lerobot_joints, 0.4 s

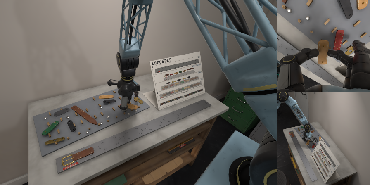R joints 0 42 -12 115 15 22 33, 654 -107 75, 4 -5 -100, 58 -81 7, 24, tips 0 -26 158, 30 99 175, 0 21 160, -30 100 175. Torso joints 550. Camera 161 298 633, 57 -57 -59, -67 -74 6
{"j1.pos": -0.4, "j2.pos": 42.1, "j3.pos": -11.7, "j4.pos": 114.5, "j5.pos": 14.6, "j6.pos": 21.7, "j7.pos": 33.1, "grip.pos": 16, "thumb_x.pos": 0.0, "thumb_y.pos": -26.3, "thumb_z.pos": 157.7, "index_x.pos": 30.3, "index_y.pos": 98.9, "index_z.pos": 175.2, "middle_x.pos": 0.0, "middle_y.pos": 21.0, "middle_z.pos": 159.9, "ring_x.pos": -30.3, "ring_y.pos": 99.8, "ring_z.pos": 174.6, "t1.pos": 550.0}

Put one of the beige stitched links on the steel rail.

{"j1.pos": 2.4, "j2.pos": 38.8, "j3.pos": -3.8, "j4.pos": 127.5, "j5.pos": 5.6, "j6.pos": 10.8, "j7.pos": 16.7, "grip.pos": 6, "thumb_x.pos": 0.0, "thumb_y.pos": -21.3, "thumb_z.pos": 155.4, "index_x.pos": 30.3, "index_y.pos": 99.7, "index_z.pos": 174.7, "middle_x.pos": 0.0, "middle_y.pos": 13.4, "middle_z.pos": 156.5, "ring_x.pos": -30.3, "ring_y.pos": 99.5, "ring_z.pos": 174.8, "t1.pos": 549.9}
